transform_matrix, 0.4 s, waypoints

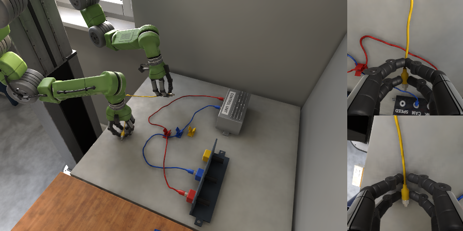R 322 -111 14, 0 0 -100, 93 38 0, 6, tips 18 -10 146, 18 12 146, -18 15 146, -18 -14 146. L 417 104 80, 28 -8 -96, -2 100 -9, 0, tips 19 4 146, 18 -5 146, -18 -11 145, -18 11 145. Base. Camera 744 -602 773, -25 63 -73, 92 39 1
right matrix: -0.376 0.927 -0.001 0.322 0.927 0.376 -0.001 -0.111 0.000 -0.001 -1.000 0.014; gripper: 0.006; thumb: 0.018 -0.010 0.146; index: 0.018 0.012 0.146; middle: -0.018 0.015 0.146; ring: -0.018 -0.014 0.146
left matrix: -0.959 -0.018 0.284 0.417 -0.041 0.996 -0.077 0.104 -0.282 -0.085 -0.956 0.080; gripper: 0.000; thumb: 0.019 0.004 0.146; index: 0.018 -0.005 0.146; middle: -0.018 -0.011 0.145; ring: -0.018 0.011 0.145
base: 0.000 0.000 0.000

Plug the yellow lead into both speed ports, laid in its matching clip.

right matrix: -0.376 0.927 0.000 0.321 0.927 0.376 -0.002 -0.112 -0.002 -0.001 -1.000 0.011; gripper: 0.000; thumb: 0.018 -0.004 0.146; index: 0.018 0.007 0.146; middle: -0.018 0.016 0.146; ring: -0.018 -0.016 0.146
left matrix: -0.959 -0.018 0.284 0.417 -0.041 0.996 -0.077 0.103 -0.281 -0.085 -0.956 0.080; thumb: 0.018 -0.033 0.117; index: 0.018 0.044 0.100; middle: -0.018 0.036 0.106; ring: -0.018 -0.037 0.105
